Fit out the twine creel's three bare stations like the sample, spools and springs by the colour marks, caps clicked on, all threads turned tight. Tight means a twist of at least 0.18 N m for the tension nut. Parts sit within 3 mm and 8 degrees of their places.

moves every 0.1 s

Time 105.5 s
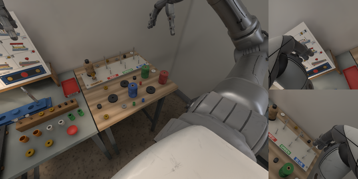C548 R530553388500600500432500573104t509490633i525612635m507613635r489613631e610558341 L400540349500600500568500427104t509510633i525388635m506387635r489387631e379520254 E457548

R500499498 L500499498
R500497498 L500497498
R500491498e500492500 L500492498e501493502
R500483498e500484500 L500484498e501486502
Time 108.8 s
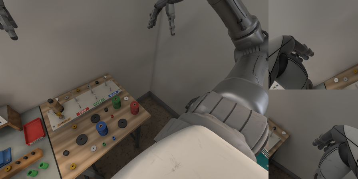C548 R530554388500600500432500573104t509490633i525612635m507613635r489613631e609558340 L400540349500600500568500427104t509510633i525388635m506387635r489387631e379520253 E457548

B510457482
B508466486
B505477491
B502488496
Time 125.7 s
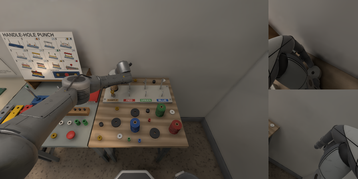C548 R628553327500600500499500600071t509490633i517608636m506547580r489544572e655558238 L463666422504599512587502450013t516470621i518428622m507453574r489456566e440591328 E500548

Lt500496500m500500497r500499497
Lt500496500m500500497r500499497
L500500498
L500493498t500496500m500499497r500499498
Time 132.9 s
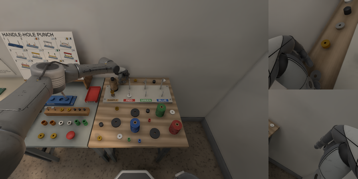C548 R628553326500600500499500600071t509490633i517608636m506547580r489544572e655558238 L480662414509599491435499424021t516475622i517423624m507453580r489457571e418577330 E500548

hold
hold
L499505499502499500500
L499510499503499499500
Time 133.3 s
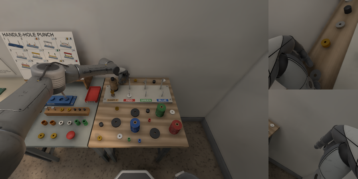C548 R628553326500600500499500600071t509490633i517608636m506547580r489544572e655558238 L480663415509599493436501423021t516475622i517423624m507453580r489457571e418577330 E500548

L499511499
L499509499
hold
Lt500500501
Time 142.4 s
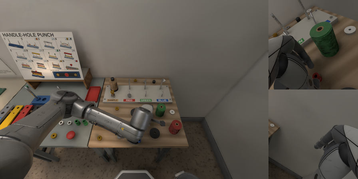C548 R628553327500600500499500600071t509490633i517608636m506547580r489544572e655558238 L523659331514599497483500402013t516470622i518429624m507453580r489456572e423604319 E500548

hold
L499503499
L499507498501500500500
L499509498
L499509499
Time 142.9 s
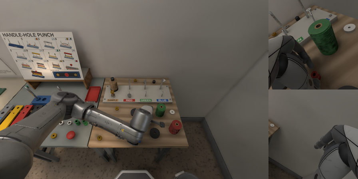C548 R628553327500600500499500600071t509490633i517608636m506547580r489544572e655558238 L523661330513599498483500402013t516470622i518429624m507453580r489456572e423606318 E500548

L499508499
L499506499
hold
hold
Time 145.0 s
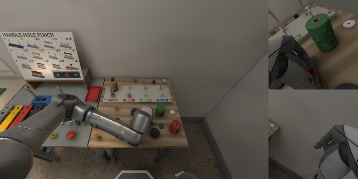C548 R628553327500600500499500600071t509490633i517608636m506547580r489544572e655558238 L523665330514599498483500402003t517463622i519436623m507453572r489456564e423607317 E500548

L499492499t500495499m500499498r500499498e501494504
L497486503e498490507
L493480508e493485508
L486476517500501500500e485480508
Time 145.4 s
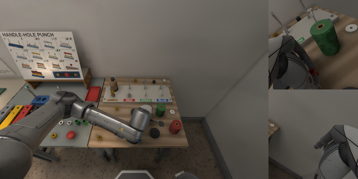C548 R628553327500600500499500600071t509490633i517608636m506547580r489544572e655558238 L522659332514599498483501402003t517463622i519436623m507452570r489454562e422604319 E500548

L479475527e477475508
L474478535500502500500e471472507
L471481539500502500500e469471505
L470483541500502500500e470471503
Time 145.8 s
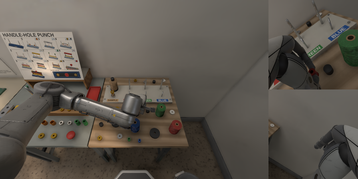C548 R628553327500600500499500600071t509490633i517608636m506547580r489544572e655558238 L512651345513599498480500402003t517463622i519436623m507452570r489454562e411593322 E500548

L469484542500502500500e471473501
L469487542500503500500e474475499
L469489542e477477498
L470492538500502499500e481480497
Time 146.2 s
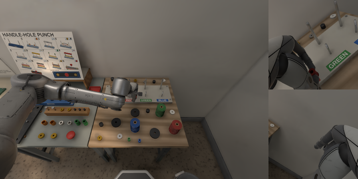C548 R628553327500600500499500600071t509490633i517608636m506547580r489544572e655558238 L500646363513599497477500403003t517463622i519436623m507452570r489454562e400582322 E500548

L474495533500502499500
L480498526
L486502517
L492503509501500500500
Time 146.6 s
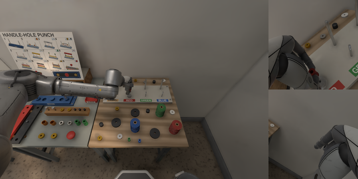C548 R628554327500600500499500600071t509490633i517608636m506547580r489544572e656558238 L492645374514599496475500403003t517463622i519436623m507452570r489454562e396578321 E500548

L496502503
hold
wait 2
L499499499
L499500499
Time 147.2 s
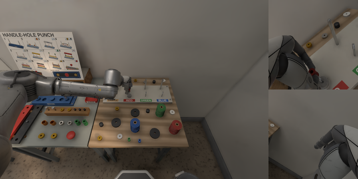C548 R628554327500600500499500600071t509490633i517608636m506547580r489544572e655558238 L491646375514599497475500403003t517463622i519436623m507452570r489454562e395578320 E500548

L500502499
L500504499
L499504499
L499505499
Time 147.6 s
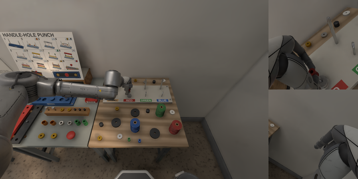C548 R628554327500600500499500600071t509490633i517608636m506547580r489544572e655558238 L491648375513599497475500403003t517463622i519436623m507452570r489454562e396580320 E500548

L499506499
L500509499t500495498i501504499
L499511499
L499513499
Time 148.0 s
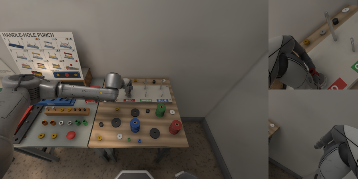C548 R628554327500600500499500600071t509490633i517608636m506547580r489544572e655558238 L491651375513599497475500403003t518463622i519436624m507452570r489454562e396582319 E500548

L499513499e503506500
L499510499e502504500
L499506499
Lt500498499i500502499
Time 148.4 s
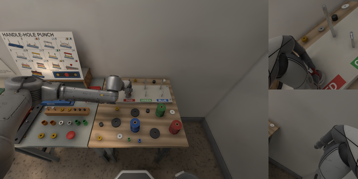C548 R628553327500600500499500600071t509490633i517608636m506547580r489544572e655558238 L491656375514599497475500403003t518463622i519435624m507452570r489454562e397584319 E500548

Lt500501500i500501500
Li500499500
hold
Lt500501500i500499500
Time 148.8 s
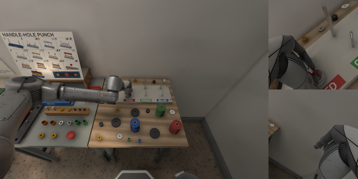C548 R628553327500600500499500600071t509490633i517608636m506547580r489544572e655558238 L491656375514599497475500403005t517464622i519434624m507452570r489454562e397584319 E500548

Li500498500
Lt499505500i499494500m500500501
Li499495500m500501505r500501505
Lm500501507r500502507
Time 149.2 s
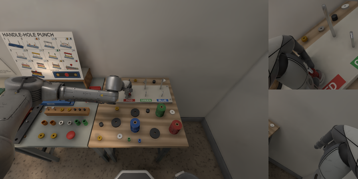C548 R628553327500600500499500600071t509490633i517608636m506547580r489544572e655558238 L491656375514599497475500403012t517468622i518429624m507452573r489455564e397584319 E500548

Rt500503501i499502500 Lm500501507r500502507
R493501502500499500500t501506501i499499500 L499492499i500500499m500500505r500501505
R485505507500496500500t502509501i500495500 L499482499
R475511514500493500500t502510500i500491500 L494474497500502500500r500500502
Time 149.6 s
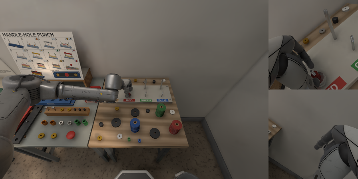C548 R625555329500600499496501600062t510498634i516604636m506547580r489543572e655557239 L491651375514599497474501403012t516469622i518429623m507453579r489457571e396583319 E500548

R466516519500491500500t501509500i500490500 L486471495500504501500
R459519521501490500500t502509498i500490497 L475468492501505501500m499500501
R455520521501488500500t502510495i500490494 L467465489501507502500e469465489
R453521520501488501500t502510492i500490491 L461465487501509502500m500500501e465460484
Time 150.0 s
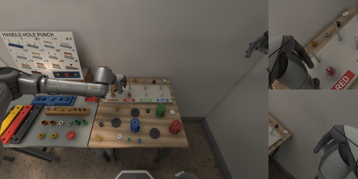C548 R608563338501600499481501598042t512511631i516590631m506547580r489543572e655548242 L481638372511599498466502406012t516469622i518429623m506453580r489457571e387572316 E500548

R452522519501487501500t503510490i500490491 L459466486500510502500e466458481
R459521516501489501500t502510493i500490494e491455511 L462472487500509502500e469464479
R467517512502491501500t502510496i500494497e496488519 L467477489500507502500
R472514510502493502500 L472481491500506502500
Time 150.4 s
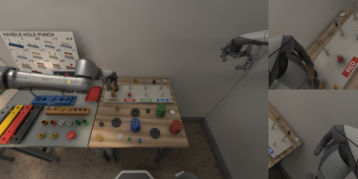C548 R595571344502600499468502595026t515522623i517579624m506547580r489543572e653533248 L468629368509600498457502410012t516469622i518429623m507453580r489457571e374558308 E500548

R468517511501491502500i501496500 L471480490500507502500
R462521513501489501500t498498503i501493498m500500499r500500499 L465477488500509502500
R454523514501488500500t499492502i500499500m501500500r501500500 L457473486501510502500
R451523512501488500500t500496499i500500501 L453473484501510502500
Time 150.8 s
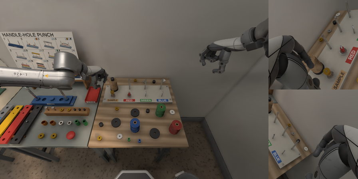C548 R577581350500600500453501588025t514520624i517575623m507547580r490543571e651551266 L451618362505600499445502416012t516469622i518429623m507453580r489457571e364546296 E500548

R451524511500487500500t500500498m500500501 L452475484501510502500
R452525510500487500500t501503498 L453477484500510502500
R453526510501487501500t501505500r499500500 L456481485500510503500
R454526508501488501500t501509498i501492497m500500499r499500499 L461486487500509502500e491476470
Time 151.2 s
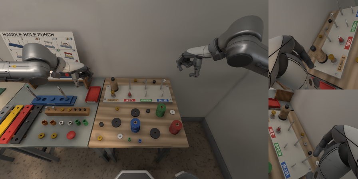C548 R560590354500600499439501579023t515522622i517576624m507547580r490543571e644566284 L435611357502600500435501424012t516469622i518429623m507453580r489457571e357533280 E500548

R454526507501488501500t500501500i500500499m500499500r499500500 L469493489500507502500
R454527506501487500500t500501500i500500499m500499500 L479500492500505502500
R453528506501487500500i499504501m500500501 L488505495500503501500
R453528504500488501500 L494504498
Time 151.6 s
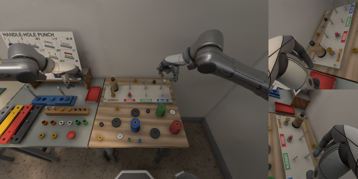C548 R538603358501600500424501566019t516526622i517575623m507547580r489543571e632577298 L425610354501600500429501429012t516469622i518429623m507453580r489457571e354529272 E500548

R454528503500488501500
R455528501501487501500
R455528500501487500500
R456529499501488500500
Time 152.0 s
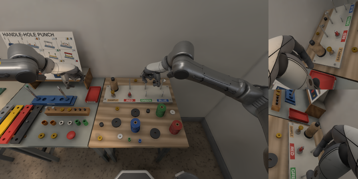C548 R521613358501600499415501553019t516526622i517575623m507547581r489543571e619587308 L425611354500600500429500429012t516469622i518429623m507453580r489457571e354529272 E500548

R456530498501488501500
R456531497501488501500
R457531496500488501500
R458531495500489501500
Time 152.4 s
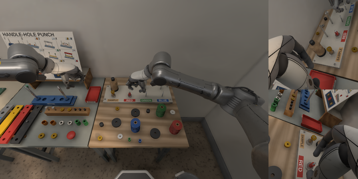C548 R503626357501600500407501537019t516526622i517575623m507547581r489543571e604595314 L425611354500600500429500429012t516469622i518429623m507453580r489457571e355529272 E500548

R459533494500489501500
R460534493501489501500
R461535492501489501500
R463537490501490501500
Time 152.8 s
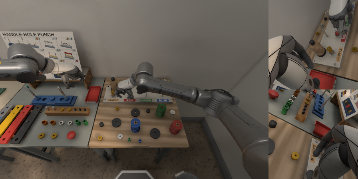C548 R483642354501600500402501519019t516526622i517575623m507547581r489543571e590602317 L425611354500600500429500429012t516469622i518429623m507453580r489457571e355529272 E500548

R467538490500491501500
R473538491500492501500
R481534493500495501500
R490528495501497501500
